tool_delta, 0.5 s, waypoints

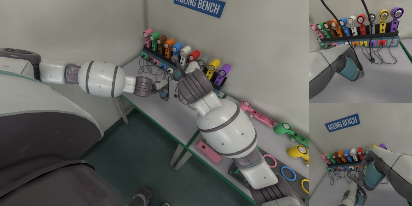R 106 449 479, -44 71 56, 79 0 62, 0, tips 25 47 133, 30 63 135, 9 56 78. L 74 650 490, 34 94 -7, -27 3 -96, 0, tips 21 -45 153, 25 -67 155, 8 -54 90. Base. Camera 743, 0 82 57, 100 0 0

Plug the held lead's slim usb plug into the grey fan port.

R481503496506500494501t501510495i500491494m500500500 L506496497500491510500t502484495i503515494m500500494 B500500500
